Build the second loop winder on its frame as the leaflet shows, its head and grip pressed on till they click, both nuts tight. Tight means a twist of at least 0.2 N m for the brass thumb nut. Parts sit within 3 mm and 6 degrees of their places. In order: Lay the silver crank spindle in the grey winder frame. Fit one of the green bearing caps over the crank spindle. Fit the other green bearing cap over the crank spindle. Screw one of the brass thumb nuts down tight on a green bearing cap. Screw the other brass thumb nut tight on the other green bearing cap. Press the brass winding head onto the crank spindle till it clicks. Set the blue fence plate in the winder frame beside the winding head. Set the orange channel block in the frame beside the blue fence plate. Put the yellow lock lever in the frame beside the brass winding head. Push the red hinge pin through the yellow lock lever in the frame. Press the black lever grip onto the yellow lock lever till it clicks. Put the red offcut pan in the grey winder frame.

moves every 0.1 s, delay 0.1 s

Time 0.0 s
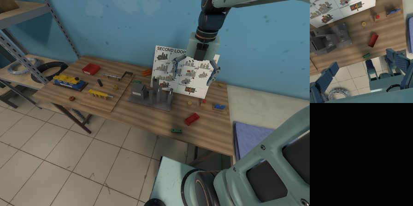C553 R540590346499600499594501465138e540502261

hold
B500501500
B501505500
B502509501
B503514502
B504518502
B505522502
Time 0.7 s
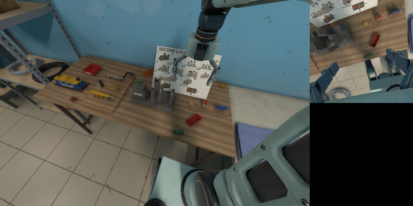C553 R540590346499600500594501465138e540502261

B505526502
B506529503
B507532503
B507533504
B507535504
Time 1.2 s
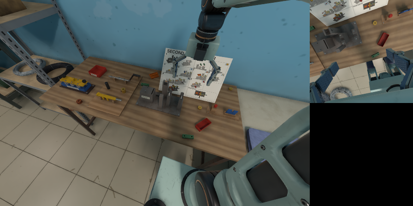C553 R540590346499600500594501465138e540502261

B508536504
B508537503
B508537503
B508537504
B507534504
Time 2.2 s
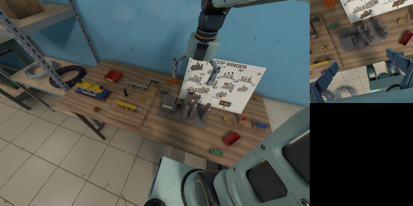C554 R540590346499600499594500465138e540502261

B504516501
B503513501
B501509501
hold
hold
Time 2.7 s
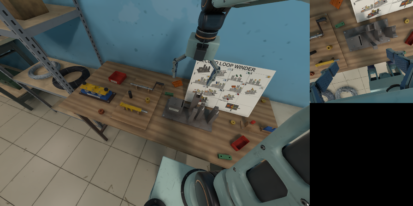C554 R540590346499600499594500465138e541502261

hold
hold
hold
hold
R500503500499499498500
R500508499498497495500
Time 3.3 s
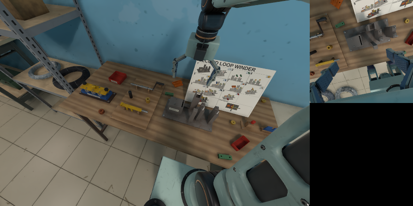C553 R540590346499600499594501465138e540502261

R500513498496494492500
R501518497494491489500
R501522499493489486500
R500524501494486483500e494506524
R498525504494483480500e493508526
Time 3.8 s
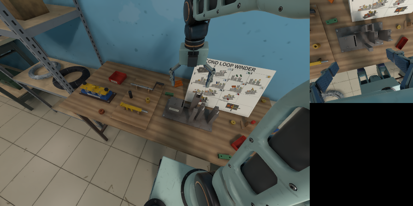C553 R540598345517598492596482478138e538504268

R496524509495480479500e490510529
R490523515497477479500e487512529
R483522520499474480500e486513529
R474522525501471481500e485516530
R464521528504470483500e484517529
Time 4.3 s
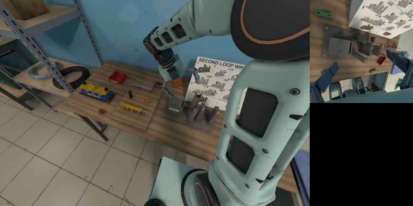C553 R537611351556583499582445518138e532510284

R453520529506469486500e482518527
R444520527507468490500e482519524
R436520522507469493500e483519522
R431518516507471497500e484519520
R431516510507473500500e486517516
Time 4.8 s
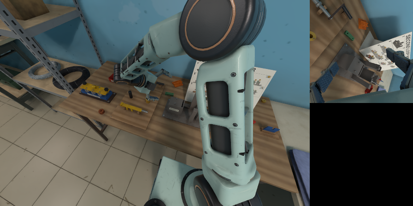C554 R510622366563565543544425549138e522521299

R434514504507475502500e487516513
R439511499506478503500e489514511
R448508496504482504500e491512509
R460505495503487504500e494508506
R473503496502491503500e496506504
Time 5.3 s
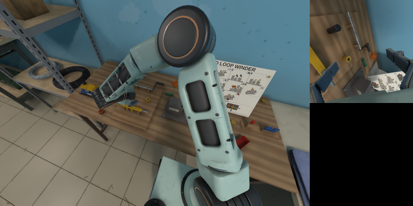C554 R475629368536560572523420555138e515530307

R486502498501495502500
R496501499
hold
hold
hold
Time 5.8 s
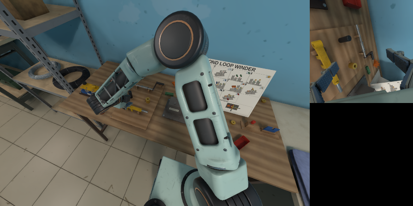C553 R468630367528559576521419555138e514531308

hold
R503503505500500500460
R506508511500500500460
R509513517500500500460
R511516521501500500460
R512517523501500500460
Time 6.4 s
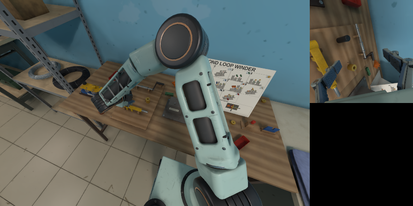C553 R470633372528559576521419555118e515533310

R512518525500500500460
R512518525500500500460e507515514
R511519525500499500460
R510519524500499500470
R509518525
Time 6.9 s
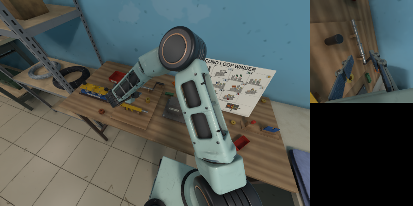C554 R476643385528559576520419555046e517541317

R509518525
R509518523
R507514518
R505510512
R502505506
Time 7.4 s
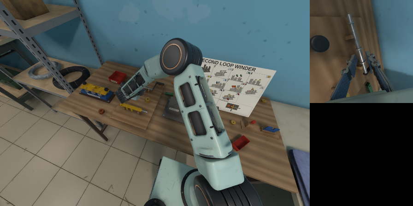C554 R481653398528559576520419555030e518549322

hold
hold
R500500499500500500470
hold
hold
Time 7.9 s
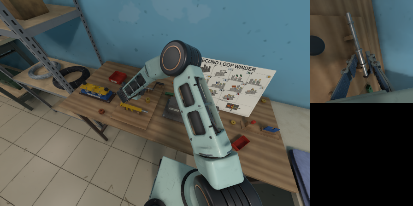C553 R482654399528559576520419555027e518550323

hold
R500499500
hold
hold
hold
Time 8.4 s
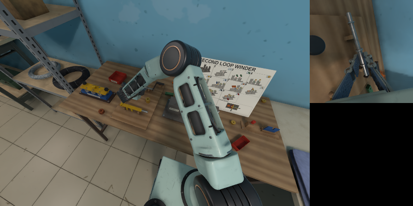C554 R482654399528559576520419555015e518550323

hold
hold
R500499500
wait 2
R500490500
R501480499500500500500
R505468497497500501500e516476490
R510460494493500502500e525468486
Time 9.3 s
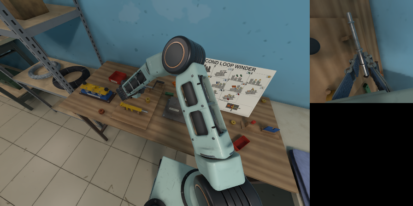C554 R482649399528560575521420556015e520547322

R519454489490500503500
R527454484488500504500
R533456480486500505500
R537459478484500505500e543466465
R540463477483500505500e542474467
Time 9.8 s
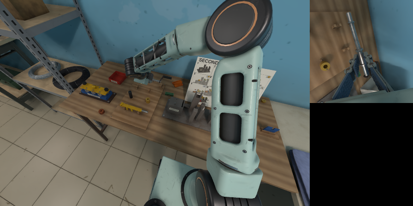C554 R495625390521578559527437573015e538526308

R542466476482501506500e540481468
R544467475481501506500e539487472
R544469474480500506500
R545473474480500507500
R547475473479500507500
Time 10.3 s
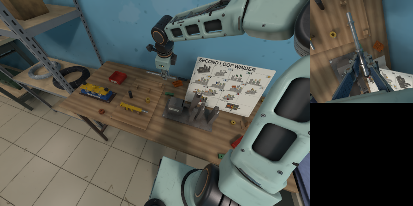C554 R518608376510596528533471590015e561516291

R547478472479500506500e532509494
R548480472479500506500e530512498
R549483471479500507500
R549486470479500507500
R551490470479500506500
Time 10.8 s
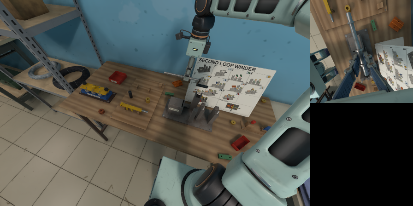C554 R543596361495599490534511593015e577519287

R550495470480500506500
R549502469482500506500e526519503
R549509469483500505500
R542518474485500504500
R532527480487500504500
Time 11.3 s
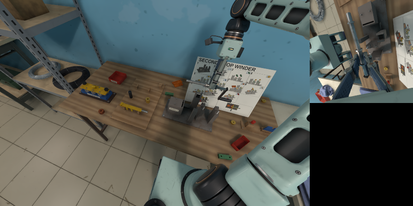C553 R569597345484589458531545584015e590528287

R521539487489500503500
R512548493491500502500
R504549498e514527514
R501545500e512522509
R500534500500500500500e507514506
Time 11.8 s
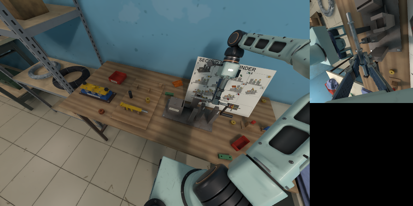C554 R577620340480581445528559576015e600542293

R500522500
R500510500
hold
hold
hold
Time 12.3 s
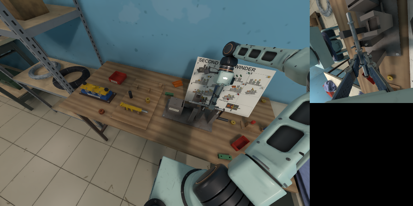C554 R577629340479581445528559576015e602547295

R502499500
R504500499501500500500
R503502499
R501503500
R500504501
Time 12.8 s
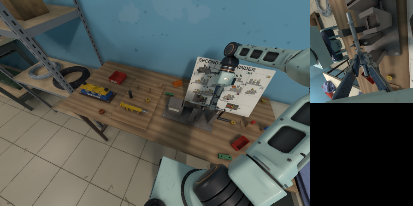C553 R578630340479582446528558577015e602547294

R500505500
R500505500
R500504500
R500504500
R500504499
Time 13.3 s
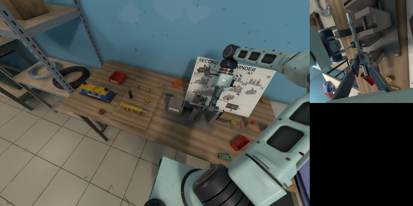C554 R578632340479582446528558577015e603548295

R500503500
hold
hold
R500499500
R500500500500500500513
hold
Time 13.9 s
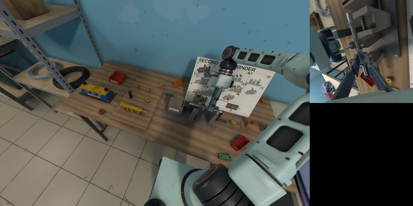C554 R578634340479582446528558577015e603549295

hold
hold
R500499500
R501492503
R502483506500501499500
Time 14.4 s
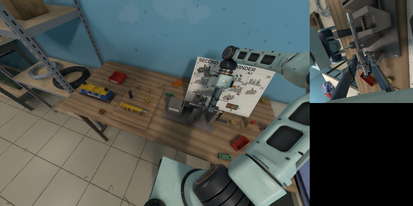C553 R579633340479581446528558577028e603549295

R503474505499503497500
R504469500499506495500
R506468490499510492500e494478484
R508471477498513490540
R510481462497517487540
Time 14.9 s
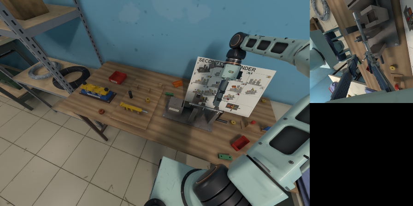C554 R581618339481583447542555572028e600541292

R512493451497521484540
R514506446497525481540
R513516445497527480533
R511524447497528480500e481474467
R511530448498529480500
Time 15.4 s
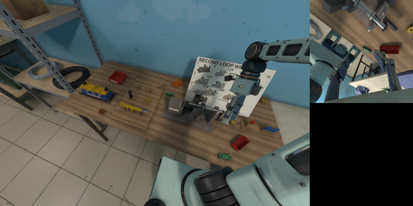C554 R587620311487586450584536540082e591521270

R510536454499527482500
R508541460499525483500
R505542469499521485500
R503541476500517488500
R502533486500512492500
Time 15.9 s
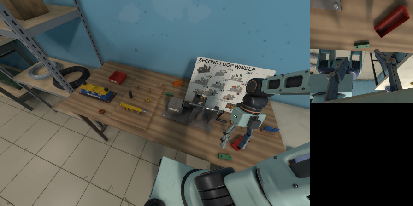C553 R591642289492588453600506495082e586515263

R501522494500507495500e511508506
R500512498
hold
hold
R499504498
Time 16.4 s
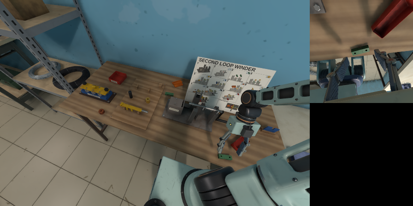C553 R591650286493588453599500485082e590518266

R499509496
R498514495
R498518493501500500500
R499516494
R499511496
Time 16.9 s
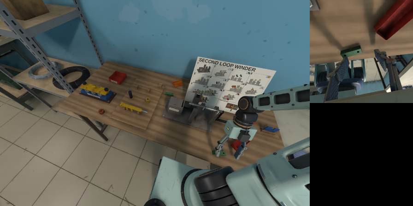C554 R591657283493588454599500485082e593521267

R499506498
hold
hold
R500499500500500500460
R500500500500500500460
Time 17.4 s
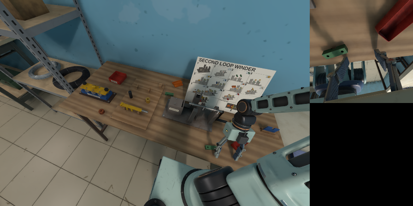C553 R591659282493589454599500485082e594522268

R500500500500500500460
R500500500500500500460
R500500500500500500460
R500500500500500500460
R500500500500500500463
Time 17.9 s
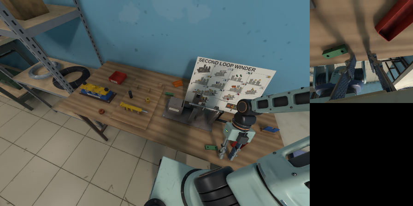C553 R591659282493589454599500485030e594522268

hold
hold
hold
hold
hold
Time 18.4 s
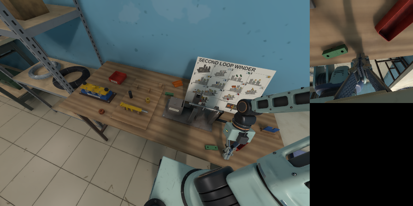C553 R591659282493589454599500485000e594522268

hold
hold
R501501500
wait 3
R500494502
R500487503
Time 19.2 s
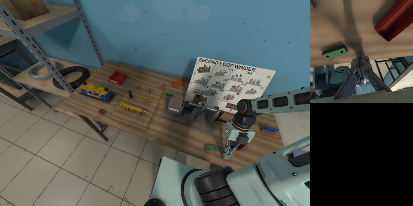C554 R591659282493589454599500485000e594522268

R498482500
R496480495500499500540
R491477494500499500540e481484486
R487475496499499500540
R484478506499498500540
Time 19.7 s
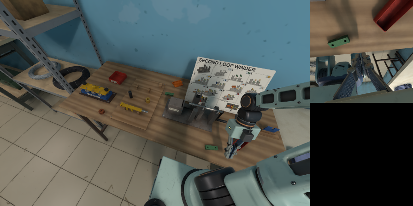C553 R588648281494589454599500487010e586516263

R481483519499498500540
R481492529499498500540
R482501532500498501538
R487511527500499501500
R491517519
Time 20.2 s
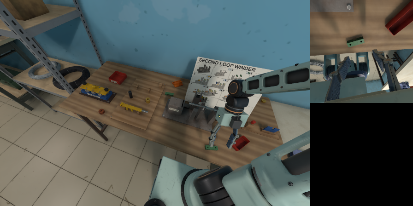C554 R578643294496588453600499491080e581514268

R495518511500499500500
R498515504e511511509
R500508500e507506502
hold
hold
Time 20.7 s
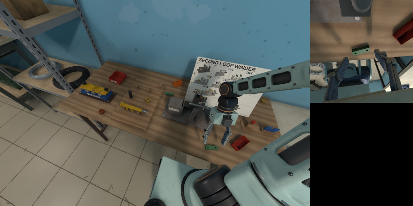C553 R577650298497588453600499492083e588521276

hold
R500504498
R500509496500500501500
R500515494
R500519493
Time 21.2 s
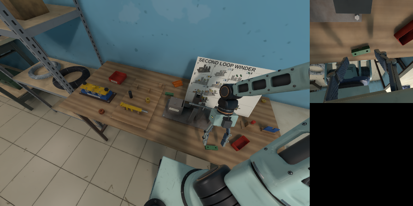C553 R577652296496588453600500492083e589521276

R499517494501500500500
R499511495
R500505497
hold
hold
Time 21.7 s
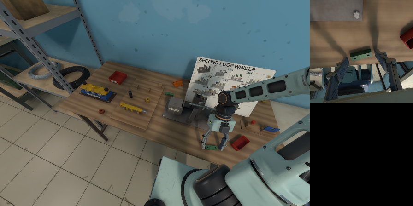C553 R576659294496588454600500492083e592524279

R500500500500500500460
R500500500500500500460
R500500500500500500460
R500500500500500500460
R500500500500500500460
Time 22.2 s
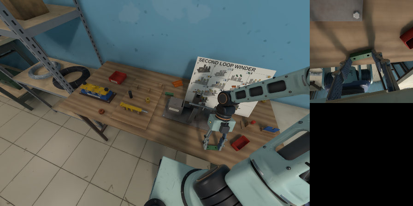C553 R577659294496588454600500492064e592524279

R500500500500500500490
R500500500500500500490
R500500500500500500490
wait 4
R500492500500501500500
R500482501501504499500
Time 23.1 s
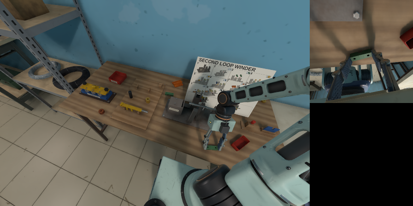C553 R577659294496588454600500492063e592524279

R500470504504512497500
R500460508506521496500
R499456514507530496500e467472465
R498456522508536496500e466477470
R497461528507539497500
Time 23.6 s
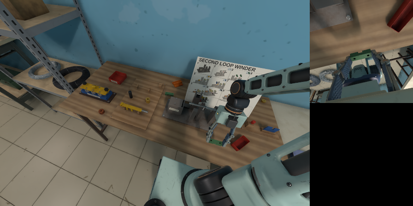C553 R576642298489593464592497462063e579512265

R495467530506539499500
R495472532504539501500
R496475534504540503500
R495478537503539506500
R494481539502539507500
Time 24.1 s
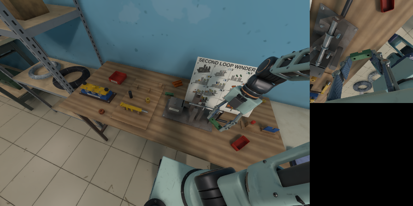C554 R574624315472595489541501409063e565505258

R493485543500538509500
R493488544499535510500e517507506
R495495537499526509500
R496502527500517506500
R497507516500511504500
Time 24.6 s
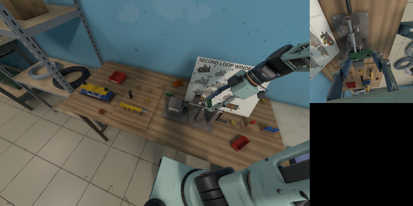C554 R571617337458590511477501403063e571508260

R499508507500506502500
R500505502500503501500
hold
hold
hold
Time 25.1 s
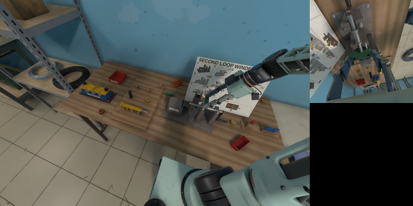C554 R570619342456588516465500406063e574509262

hold
R500501499
R500503499500500499500
R500505500
R499505500
R500505500
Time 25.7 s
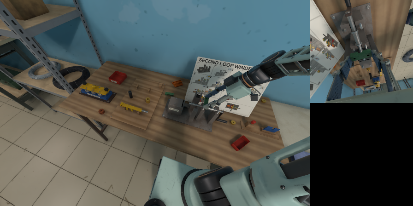C554 R570621341457589516465500406063e574509263

R500504500
R500504500
R500505500
R500505500
R500504500
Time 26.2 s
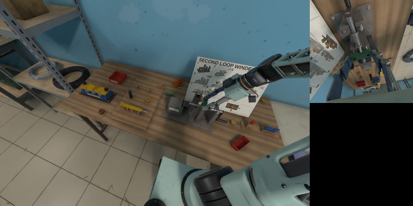C554 R570624341457589516466500406063e576510264

R500504500
R500505500
R500505499
R500505499
R501505500
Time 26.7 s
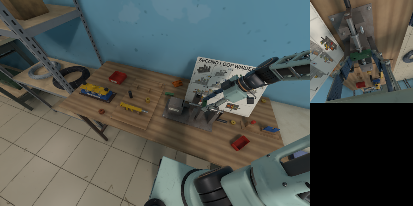C554 R570627341457589516466500406063e577511264

R501505500
R500504500
R500504500
R500503500
hold
